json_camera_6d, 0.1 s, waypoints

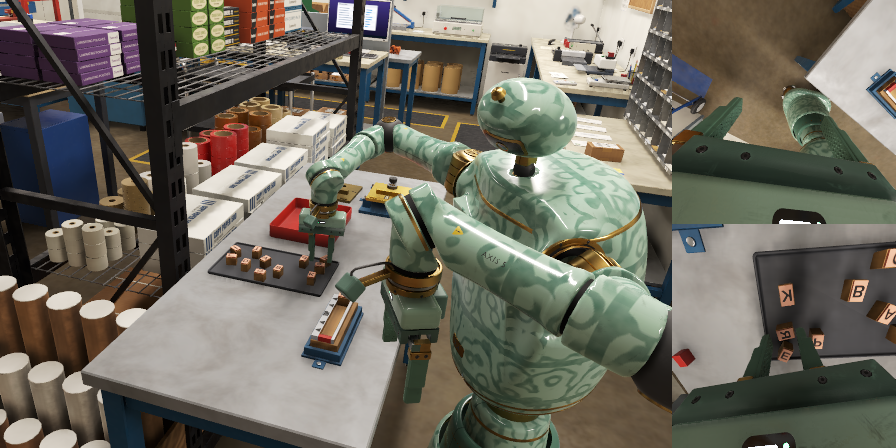R -38 82 1357, -6 90 43, -99 -10 8, 34. L 87 184 721, -6 90 44, -14 -44 89, 110. Base. Camera 721, 6 -90 -44
{"right": {"position": [-0.038, 0.082, 1.357], "rotation": [-0.110, 0.419, -0.901, -0.992, -0.097, 0.076], "gripper": 0.034}, "left": {"position": [0.087, 0.184, 0.721], "rotation": [-0.989, 0.011, -0.150, -0.139, -0.440, 0.887], "gripper": 0.110}, "base": [0.000, 0.000, 0.000]}

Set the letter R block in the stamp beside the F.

{"right": {"position": [-0.039, 0.088, 1.360], "rotation": [-0.110, 0.423, -0.899, -0.992, -0.099, 0.075], "gripper": 0.034}, "left": {"position": [0.086, 0.184, 0.721], "rotation": [-0.989, 0.010, -0.150, -0.139, -0.440, 0.887], "gripper": 0.110}, "base": [0.000, 0.000, 0.000]}
